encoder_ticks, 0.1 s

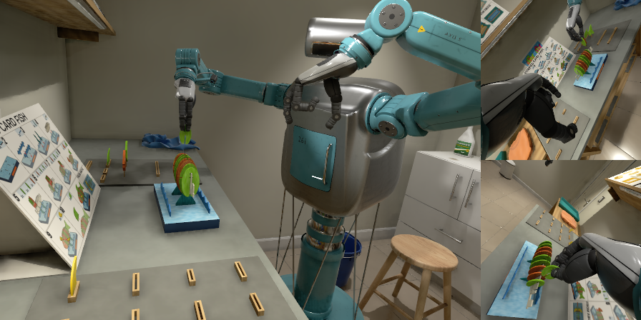R joints 106 41 -78 93 100 -64 -9, 564 -110 235, 3 6 -100, 48 87 7, 0, tips 15 37 125, 24 52 126, 7 52 126. L joints -28 110 69 115 113 -70 6, 451 266 316, 0 -1 -100, -77 64 0, 44, tips 15 -6 121, 15 -87 122, 6 -44 74. Torso joints 226. Base. Camera 903 713 399, -53 -80 -28, -85 52 9
3258,2515,1158,3107,3191,1317,1947,0,15,37,125,24,52,126,7,52,126,1731,3295,2834,3358,3333,1246,2118,44,15,-6,121,15,-87,122,6,-44,74,226,0,0,2048

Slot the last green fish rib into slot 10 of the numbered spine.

3227,2504,1186,3041,3260,1276,1779,0,15,41,124,23,50,125,7,49,124,1732,3295,2834,3358,3333,1246,2118,44,15,-7,121,15,-87,122,6,-44,73,226,0,0,2048
